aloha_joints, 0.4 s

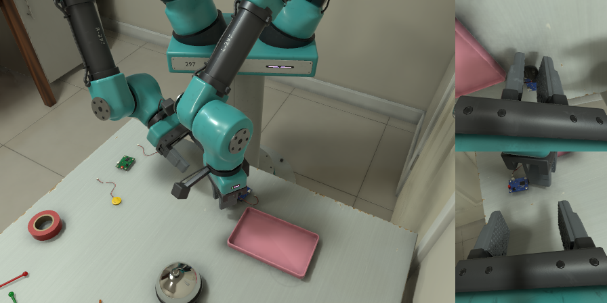R joints 5 47 107 103 35 20, 622 -82 73, 52 72 -47, 81 -59 -1, 63. L joints -22 63 82 -26 46 -19, 702 -11 35, 1 -1 -100, -87 -50 0, 19. Camera 1184 35 666, -70 -6 -71, -7 100 -1
[-0.380, 1.092, 1.429, -0.452, 0.800, -0.324, 0.21, 0.090, 0.828, 1.871, 1.799, 0.607, 0.341, 0.67]

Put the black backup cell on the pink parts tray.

[-0.367, 1.001, 1.397, -0.411, 0.907, -0.401, 0.15, 0.090, 0.828, 1.871, 1.799, 0.607, 0.340, 0.67]
